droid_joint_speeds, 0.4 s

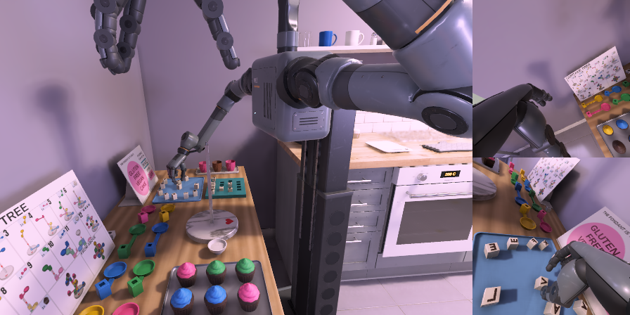R joints 6 85 -58 86 -17 19 78, 435 -441 55, 0 0 -100, 83 56 0, 16, tips 17 24 123, 26 69 125, 6 44 75, -13 40 66. L joints -23 81 67 122 95 -97 20, 391 464 571, 0 0 -100, -100 0 0, 96, tips 17 13 122, 29 -106 123, 6 -107 125, -18 -107 121. Torso joints 790. Base. Camera 395 752 549, -21 -93 -31, -97 23 -3

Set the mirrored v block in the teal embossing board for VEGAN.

[0.02, -0.11, -0.03, -0.12, -0.02, 0.05, -0.07, 0.88, 0.000, 0.010, 0.000, -0.002, -0.010, 0.000, 0.000, 0.000, 0.000, 0.000, 0.000, 0.000, 0.00, 0.00, 0.00, 0.00, 0.00, 0.00, 0.00, 0.00, 0.000, 0.000, 0.000, 0.000, 0.000, 0.000, 0.000, 0.000, 0.000, 0.000, 0.000, 0.000, 0.000, 0.000, 0.000, 0.000]
